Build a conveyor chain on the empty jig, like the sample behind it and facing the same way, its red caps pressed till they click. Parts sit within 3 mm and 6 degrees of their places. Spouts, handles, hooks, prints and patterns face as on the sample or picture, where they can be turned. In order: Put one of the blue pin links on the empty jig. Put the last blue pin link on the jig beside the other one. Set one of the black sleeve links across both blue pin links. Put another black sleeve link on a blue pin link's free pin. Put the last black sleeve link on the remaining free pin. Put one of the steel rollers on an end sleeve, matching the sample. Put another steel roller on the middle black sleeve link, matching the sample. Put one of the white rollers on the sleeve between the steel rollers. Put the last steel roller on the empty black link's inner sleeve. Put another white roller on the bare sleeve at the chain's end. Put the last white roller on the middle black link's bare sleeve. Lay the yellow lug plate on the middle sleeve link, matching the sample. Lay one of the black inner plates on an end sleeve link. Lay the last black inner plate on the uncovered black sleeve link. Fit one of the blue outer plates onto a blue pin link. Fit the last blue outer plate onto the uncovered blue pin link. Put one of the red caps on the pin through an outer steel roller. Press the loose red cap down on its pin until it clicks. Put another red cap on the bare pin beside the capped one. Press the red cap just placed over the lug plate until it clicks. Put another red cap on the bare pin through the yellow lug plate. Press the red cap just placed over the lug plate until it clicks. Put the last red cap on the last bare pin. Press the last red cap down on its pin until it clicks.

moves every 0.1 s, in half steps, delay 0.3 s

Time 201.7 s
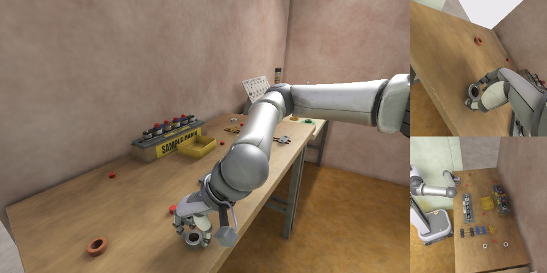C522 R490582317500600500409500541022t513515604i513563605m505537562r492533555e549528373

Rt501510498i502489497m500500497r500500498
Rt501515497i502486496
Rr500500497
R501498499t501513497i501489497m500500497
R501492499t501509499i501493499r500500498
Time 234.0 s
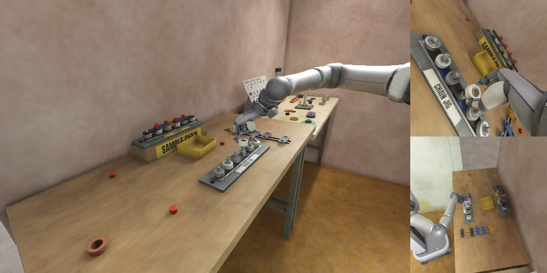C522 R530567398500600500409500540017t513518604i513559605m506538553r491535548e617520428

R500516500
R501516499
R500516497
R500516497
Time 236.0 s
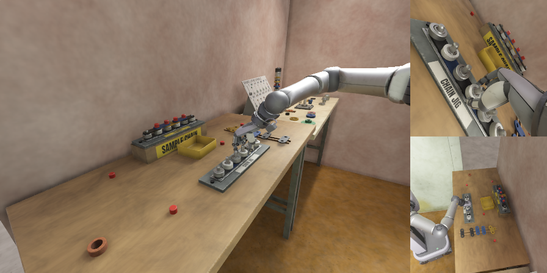C522 R530577398500600500409500540017t513518604i513559605m506538553r491535548e616523428

Rt500499500i500501500r500499500
R499496499t500498500i500502500r500499501
R499484499t500497500i500503500
R500468500t500499500i500501500
R500448506t500495500i500506500m500500501
R501434520500502500500t500487500i500513500m500499504r500499504e511482502
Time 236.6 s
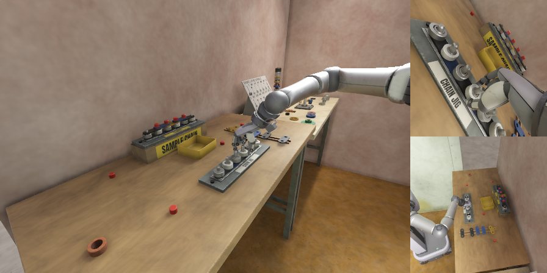C522 R530576398500600500409500540020t512516604i513561605m506538553r491535548e616523428

R501444550500504500500i500513500m500500505
R502464581500506500500m500500505r501499505
R503484609500508500500m500500505r501500504
R502494627500510500500m500499504
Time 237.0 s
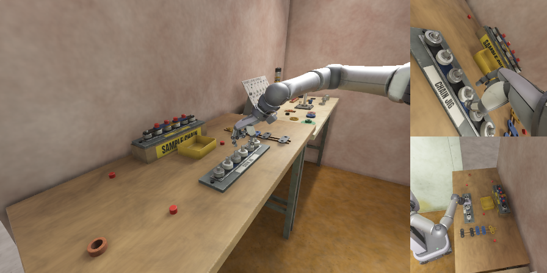C522 R530569399500600500409500541029t512511604i513567606m506537554r491535549e617520429

R503500636500510500500m500499503r500500502
R503500639500510500500
R504502640500510500500e519508504
R504502640501510499500
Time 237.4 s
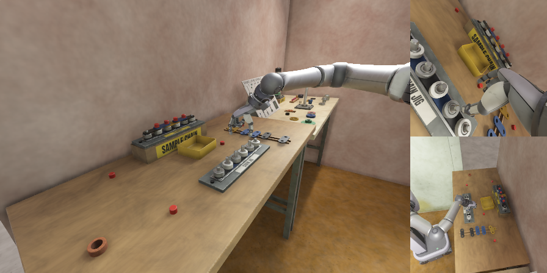C522 R530564415500600500410500544041t512502604i513576605m506537561r492534554e623519430

R504502640503510500500
R503504639503510500500
R503508636501510501500
R502518630501510501500
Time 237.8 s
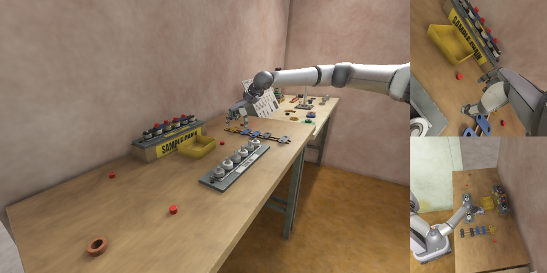C522 R530564439500600499413501549041t512502604i513576605m506536562r492534555e626520430

R503538612501510501500
R502552586e464526492
R502552554
R501542525
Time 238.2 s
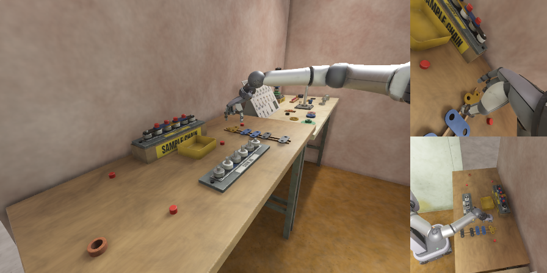C522 R530565462500600500416501554041t512502604i513576605m506536562r492534555e623520430

hold
R500512500500502500500
hold
hold
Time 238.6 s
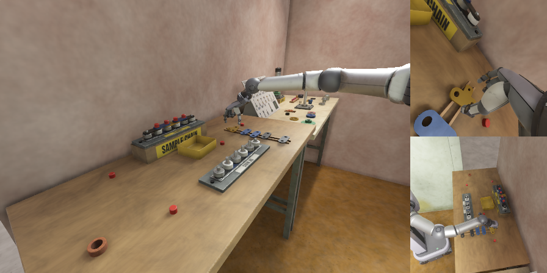C522 R531573473500600500417500556041t512502604i513576605m506536562r492534555e618524429

hold
hold
hold
R501506499
R500510500
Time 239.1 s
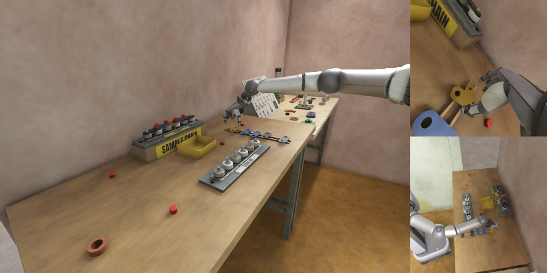C522 R531574473500600500418500557041t512502604i513576605m506536562r492534555e617524429

R500518500
R499524499
R499528499
R500530500
R500524500500498500500
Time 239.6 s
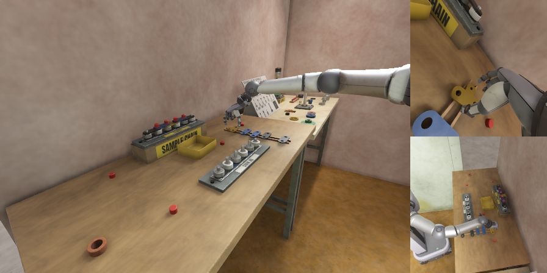C522 R531576474500600500418500557041t512502604i513576605m506536562r492534555e617525429

R501518499t500505500i500496500
R500512497t500506500
Ri500496500
Rt500505500i500495500
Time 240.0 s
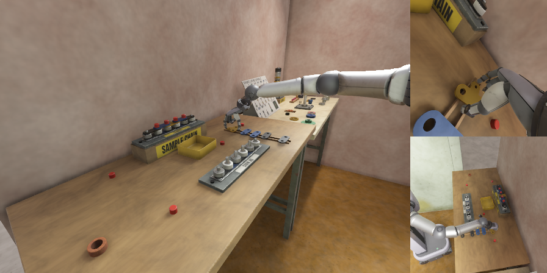C522 R530580474500600500418500557041t512502604i513576605m506536562r492534555e616526428

hold
Rt500502500i500497500
Rt501510500i501490500m500500499r500500499
Rt501518498i501482498m500500497r500500497
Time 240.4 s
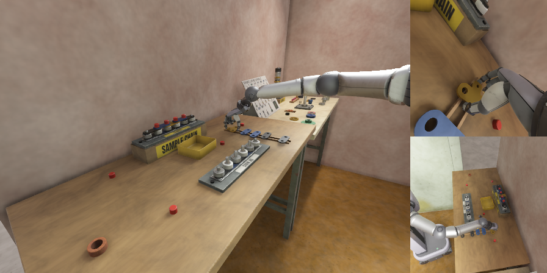C522 R530582474500600500417500556034t512508604i513571605m506536562r492534555e616527428

Rt502520497i502480497
Rt502522497i502479497m500500497
Rm500500497r500500498
R500498500t501521497r500500498
R500490500i501479496m500500497r500500498
